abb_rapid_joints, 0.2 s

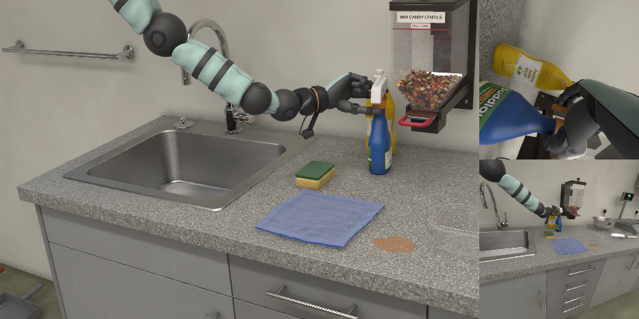R joints -19 29 32 -36 23 -91, 590 358 1080, 95 26 -19, -22 95 21, 62, tips 17 9 125, 24 83 125, 5 89 125, -11 40 60, -27 38 55. Torso joints 562. Base. Camera 1143 -1011 1551, -54 75 -38, 83 55 -10
MoveAbsJ [-19.0,28.7,31.6,-35.8,23.5,-90.7], vmax, fine, tool0;
g_MoveTo 62.1;
Set_thumb [16.8,8.7,124.5];
Set_index [23.8,82.9,125.5];
Set_middle [5.0,88.8,125.5];
Set_ring [-11.4,39.9,60.5];
Set_little [-27.3,38.3,54.8];
Set_torso [562.1];
Set_base [0.0,0.0,0.0];

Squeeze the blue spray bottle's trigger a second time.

MoveAbsJ [-19.5,28.9,30.8,-35.1,24.5,-90.3], vmax, fine, tool0;
g_MoveTo 82.2;
Set_thumb [13.7,-3.1,123.5];
Set_index [24.8,96.4,124.5];
Set_middle [5.0,98.8,125.0];
Set_ring [-11.4,40.0,64.3];
Set_little [-27.4,37.8,58.1];
